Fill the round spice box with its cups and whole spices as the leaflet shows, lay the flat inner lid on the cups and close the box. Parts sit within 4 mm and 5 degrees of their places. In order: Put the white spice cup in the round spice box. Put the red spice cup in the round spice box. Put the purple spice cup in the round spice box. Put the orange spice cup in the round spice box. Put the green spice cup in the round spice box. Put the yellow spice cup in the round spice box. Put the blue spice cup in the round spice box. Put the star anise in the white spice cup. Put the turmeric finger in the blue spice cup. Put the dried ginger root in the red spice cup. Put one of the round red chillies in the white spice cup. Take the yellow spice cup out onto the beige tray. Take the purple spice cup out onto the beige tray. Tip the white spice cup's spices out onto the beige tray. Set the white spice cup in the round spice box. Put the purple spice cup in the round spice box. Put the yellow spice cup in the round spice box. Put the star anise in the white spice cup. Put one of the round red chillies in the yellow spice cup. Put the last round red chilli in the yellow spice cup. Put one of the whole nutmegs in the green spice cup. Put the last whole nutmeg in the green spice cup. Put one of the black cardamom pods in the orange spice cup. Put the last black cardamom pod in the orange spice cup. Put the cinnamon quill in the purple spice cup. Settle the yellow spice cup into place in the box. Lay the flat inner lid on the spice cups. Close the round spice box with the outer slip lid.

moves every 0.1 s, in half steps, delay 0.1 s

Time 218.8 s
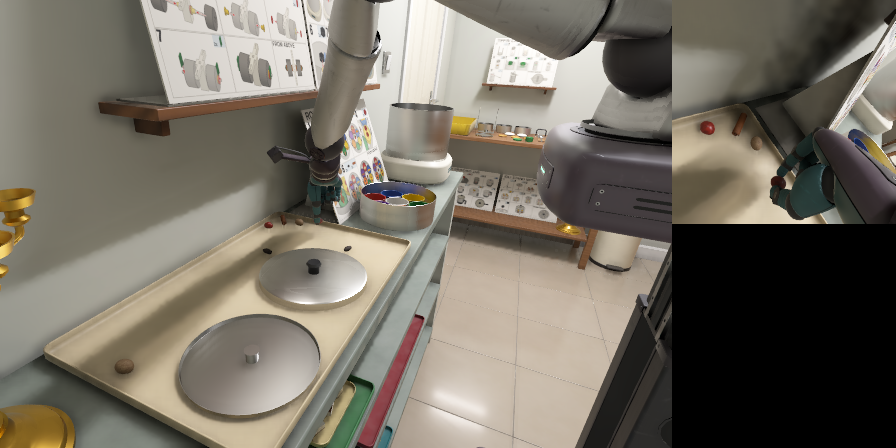C524 R495585463500600501501499600004t515532625i516559626m507544567r490541559l478540554e513469377

R626454554500520500500
R619460571500520500500
R614464584499520498500
R609470593499520498500
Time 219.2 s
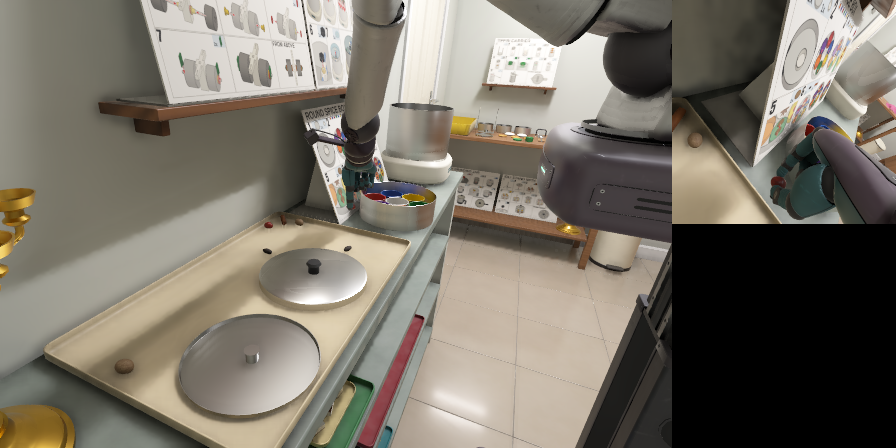C524 R515577471499600500512500599003t515533624i516558626m507544567r490541560l478540555e517459386

R605476599500520500500
R606482601500522500500
R608486600500522500500t500503499i500497499m500500501l501500500
R611492596500524500500t500503499i500498499
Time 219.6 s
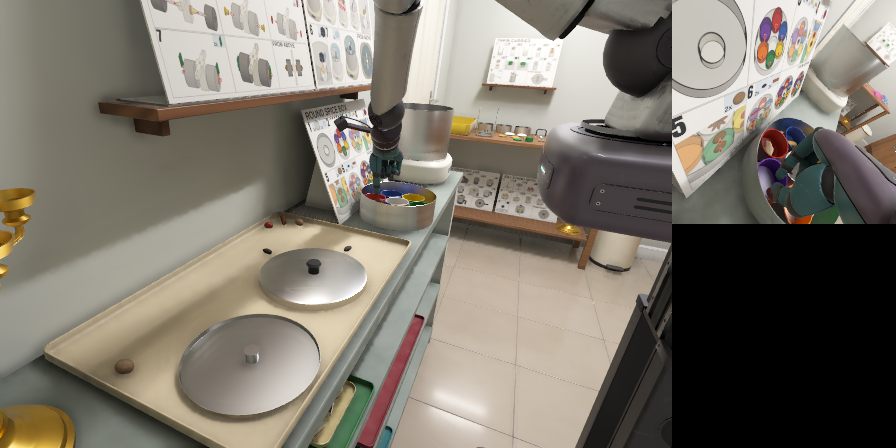C524 R532573486500600500524500597000t515536624i517555625m507544567r490541560l478540555e523454402

R613498591500524500500t500502501i500499501m499500507r500499506l501499505
R606502581500522500500t500501501
R593506567502518499500t500501501i500499501
R566506547502514499500t500504500i500497500l500500501
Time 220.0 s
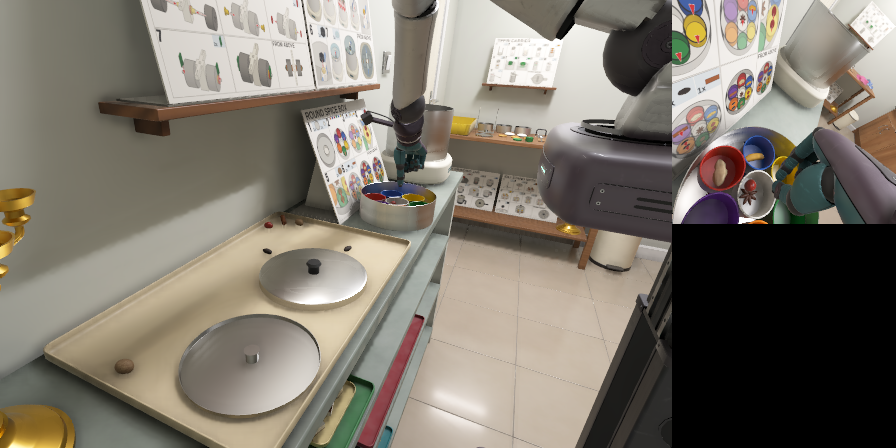C524 R550573501500600499536501593000t515538624i516554625m506543573r490540565l479539559e531454418

R538504524
Rt500502500
Rt500505499i501493498m500500499r500500499l500500499
Rm500500497r500500497l500500497
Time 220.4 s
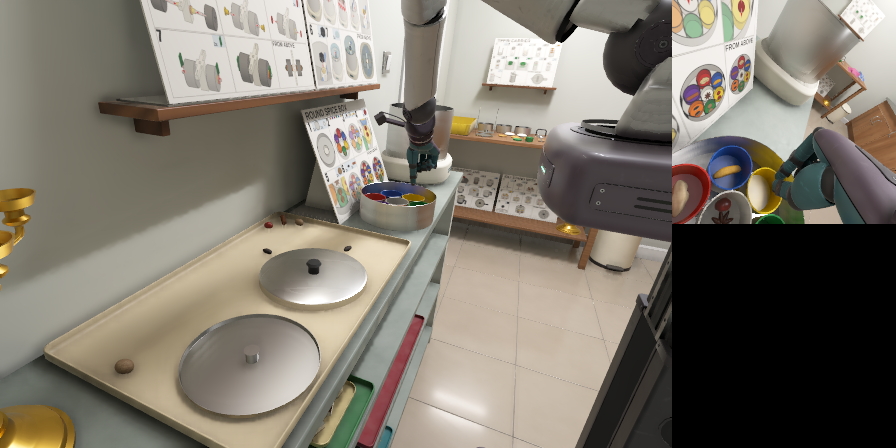C524 R558574507500600500542500591000t515540625i516553626m506544574r490540566l479539560e534456424

R502498499500498500500t501504499i501495499r500500498l501500498
R502498499500490500500t500493500i499508501m500500499
R504498498499478498500t500476501i498527502m500500502r500500502l500500501
R504498500499468498500t500469500i498536501m500500503l500500502
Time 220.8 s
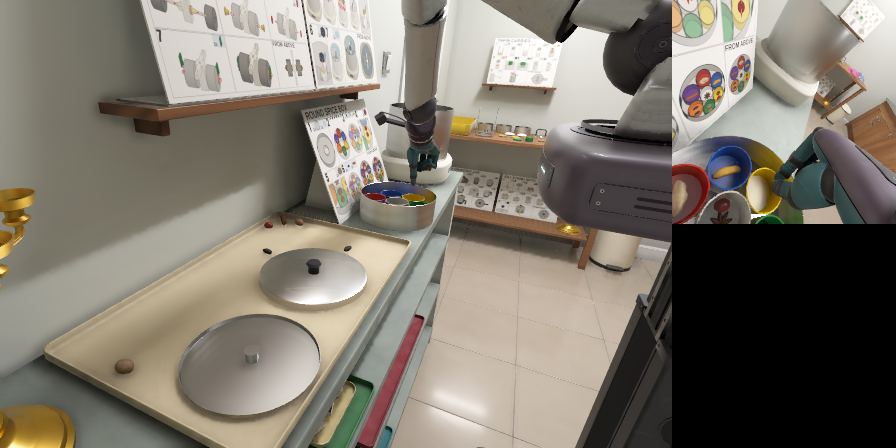C524 R558574507500600500541500591000t515539625i517551625m506544571r490540564l479539558e535456425

R506498499498460496500t500473499i499529499
R506496499498458496500i500520497
R506494499499456498500i500507498
R504494500499454498500
